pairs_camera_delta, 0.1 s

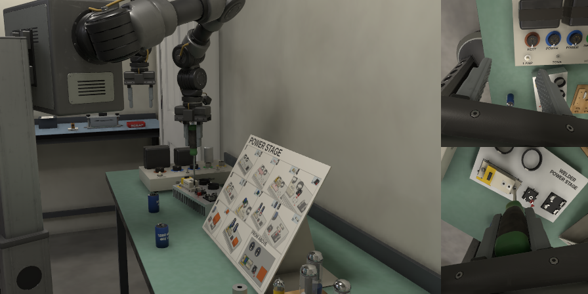R -89 -14 1540, 1 98 19, 95 5 -31, 29. L -293 -158 1733, 1 98 20, 100 -3 8, 60. Base. Camera 490, -1 -98 -19

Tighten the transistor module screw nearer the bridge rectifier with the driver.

R: position x=+0 y=+0 z=+0 rotation rx=-0.3 ry=-30.9 rz=-6.1 grip=-29 | L: position x=+0 y=+0 z=+0 | base forward=+0 left=+0 turn_left=+0.0
